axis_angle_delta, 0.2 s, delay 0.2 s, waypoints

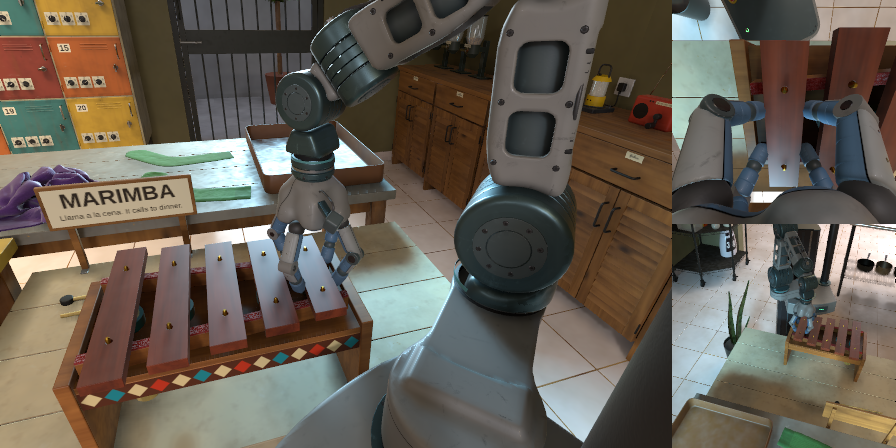R 367 -63 936, 0 0 -100, 92 38 0, 63, tips 0 -41 157, 42 0 157, 0 41 157, -41 0 157. Base. Camera -37 239 1302, 66 -57 -49, -64 -77 2

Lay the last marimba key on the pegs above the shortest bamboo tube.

position: 0.0 0.0 0.0; rotation: 0.39 0.42 0.82 0.3; gripper: 7.0; thumb: 0.0 -0.5 0.0; index: 0.4 0.0 0.0; middle: 0.0 0.5 0.0; ring: -0.5 0.0 0.0
base: 0.0 0.0 0.0
